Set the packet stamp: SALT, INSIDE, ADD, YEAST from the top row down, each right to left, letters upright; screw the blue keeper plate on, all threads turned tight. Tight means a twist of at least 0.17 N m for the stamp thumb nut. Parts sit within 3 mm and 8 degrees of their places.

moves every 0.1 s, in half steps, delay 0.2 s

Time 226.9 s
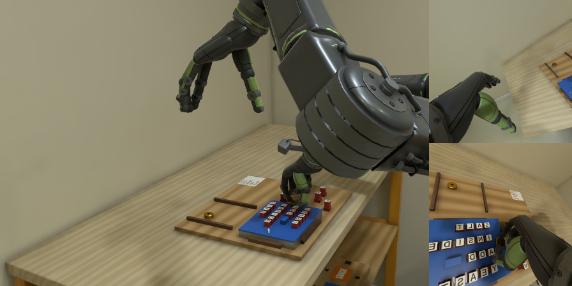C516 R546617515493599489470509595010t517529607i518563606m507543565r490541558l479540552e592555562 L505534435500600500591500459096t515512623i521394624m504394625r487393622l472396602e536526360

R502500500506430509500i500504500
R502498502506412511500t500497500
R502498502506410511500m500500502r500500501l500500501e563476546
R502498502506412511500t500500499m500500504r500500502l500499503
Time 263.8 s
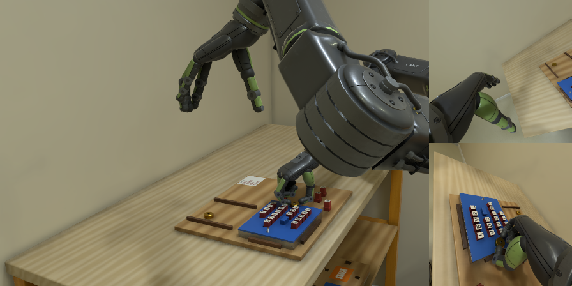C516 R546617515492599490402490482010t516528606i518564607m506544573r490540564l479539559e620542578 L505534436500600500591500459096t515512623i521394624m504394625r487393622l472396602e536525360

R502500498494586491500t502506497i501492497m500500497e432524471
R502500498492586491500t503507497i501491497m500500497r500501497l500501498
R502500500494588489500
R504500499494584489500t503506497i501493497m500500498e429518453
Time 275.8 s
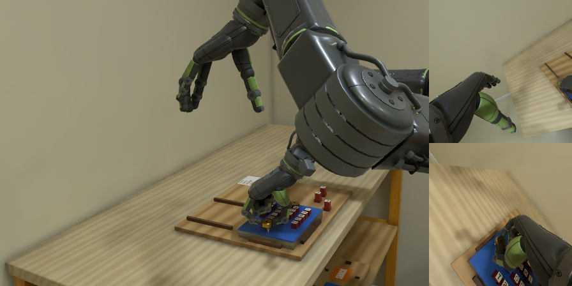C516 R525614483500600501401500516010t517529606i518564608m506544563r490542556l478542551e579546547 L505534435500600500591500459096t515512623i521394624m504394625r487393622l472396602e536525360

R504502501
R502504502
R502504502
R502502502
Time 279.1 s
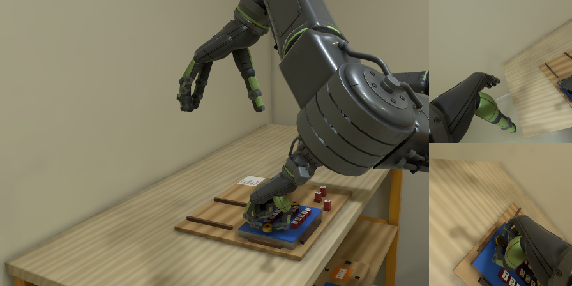C516 R526617484500600501409499542010t517529607i519563608m506545563r490543556l478542551e575551541 L505534436500600500591500459096t515512623i521394624m504394625r487393622l472396602e536525360

R498502500500566500500t503510496i501492496
R498500500500544500500t501503499i500497499
R498500500500516500500t500499500i500501500
R496500501504472497500t500496501i500503500e501482508
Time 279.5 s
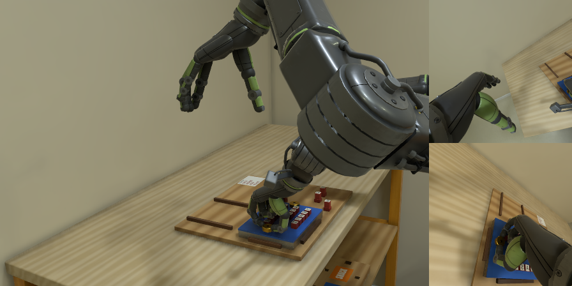C516 R526617484500600501440499580010t516529607i519564608m506545563r490543556l478541551e571556531 L505534435500600500591500459096t515512623i521394624m504394625r487393622l472396602e536525360

R496498501507434495500t500495501i500504500
R500496500508416490500
R502496500508412488500t500499499e523472551
R502496502506412487500
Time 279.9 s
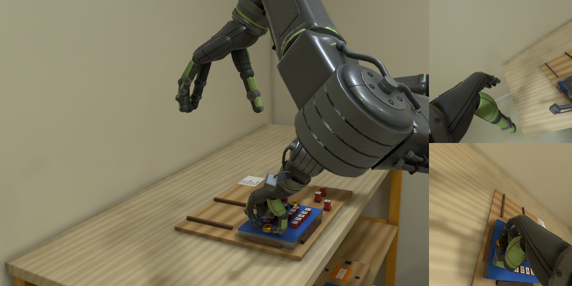C516 R525617483502600504425499566015t515526607i518566608m506545563r490543556l478541551e572553534 L504534435500600500591500459096t515512623i521394624m504394625r487393622l472396602e536525360

R502498500504414485500t502506499i500495500m500498512r500497510l501498509e524474547
R504500499500414488500t501501500
R502496500494418491500t501500500i500495500
R500496502495442493500t500501499i499499499e521488529 Le500502500
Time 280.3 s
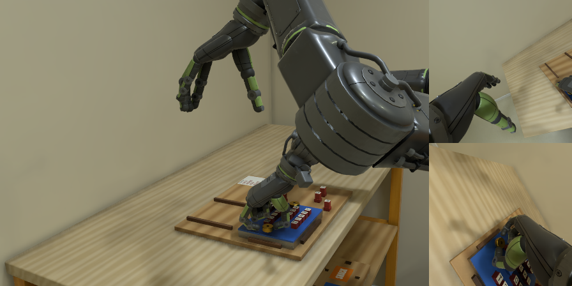C516 R525617484507599513400506506016t516525607i518567608m506545565r490542558l478541552e577547544 L505534435500600500591500459096t515512623i521394624m504394625r487393622l472396602e536525360

R500498502496478499500t500505498i500496498m500500499r500500499l500500499
R502500502501530504500t501511496i501493495m500500497r500500497l500500497
R502498502505572507500t501511496i502491495l501500497
R502498500506592511500t501511496i502490495m500500497r500500497e462512444
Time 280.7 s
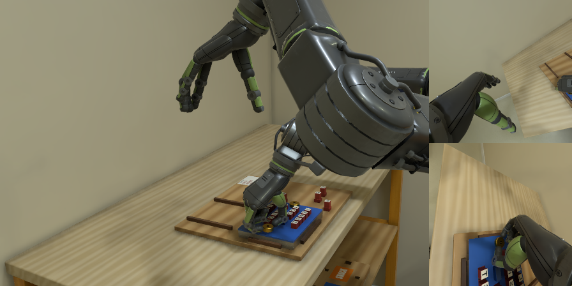C516 R525617483506599513407511465012t517526606i518563607m506543574r490540566l479539560e581545550 L505534436500600500591500459096t515512623i521394624m504394625r487393622l472396602e536525360

R500498498506596513500m500500497r500500497l501501498
R500498498506596513500m500500497l501500498
R498498500508596513500m500500497r500500497l500500498e464524419
R498498500508596513500t504510496m500500497r500500497l500500498e472552420
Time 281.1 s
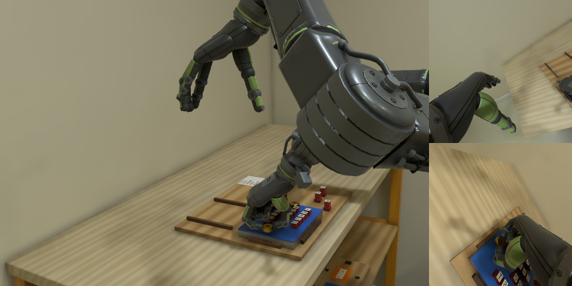C516 R526617484508599513403504525010t516528606i518563608m506543570r490540562l479540556e574548540 L505534435500600500591500459096t515512623i521394624m504394625r487393622l472396602e536525360

R498498500509596515500e483570428
R498500500508596513500i502489493m500500497r500501497l500501498e482532420
R498500500508590513500t503507497i501491495r500501499e480480422
R498500502506562509500t501502499i500497498m500500501r500500501l501500500e487472447
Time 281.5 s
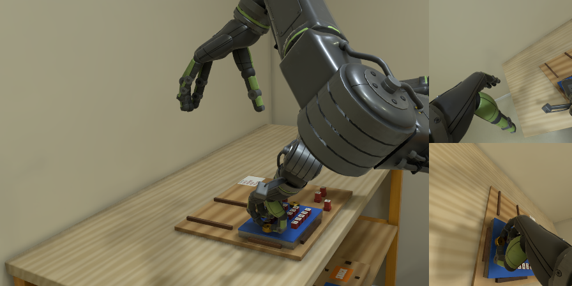C516 R526616484508599512443494582010t514529606i518563608m506543567r490540559l479540554e569558524 L505534435500600500591500459096t515512623i521394624m504394625r487393622l472396602e536525360

Rt500498501i500501500l500499501
R498500502500474498500t500496501i500503500e505508519
R501500504495430493500t500495501i500503500e511520551
R505500503492412489500t500496500i500503500e518518570
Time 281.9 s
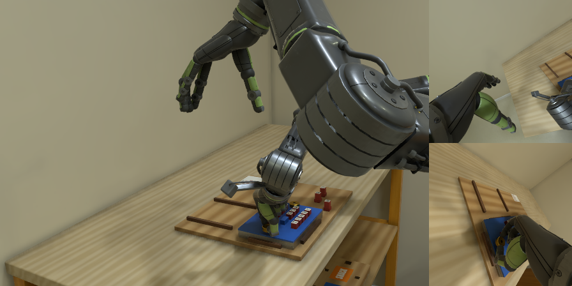C516 R526616483508599512484489598010t514529606i517565608m506543566r491540559l479540553e566554514 L505534435500600500591500459096t515512623i521394624m504394625r487393622l472396602e536525360

R504498501494406489500t501499500i500502500m500500501r500500501l500500501
R502496500494406491500i500502500
R502498500492406489500m500500503r500500502l501500502e532490578
R502498500492406489500r500500502
